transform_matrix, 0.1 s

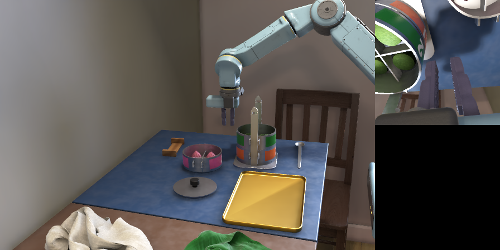R 622 -82 131, 0 0 -100, 99 11 0, 15. Camera 290 1201 566, 34 -89 -32, -94 -34 -4
matrix: -0.110 0.994 -0.001 0.622 0.994 0.110 0.004 -0.082 0.004 0.000 -1.000 0.131; gripper: 0.015

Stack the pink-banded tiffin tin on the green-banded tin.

matrix: -0.110 0.994 0.003 0.668 0.994 0.110 0.003 -0.060 0.002 0.003 -1.000 0.119
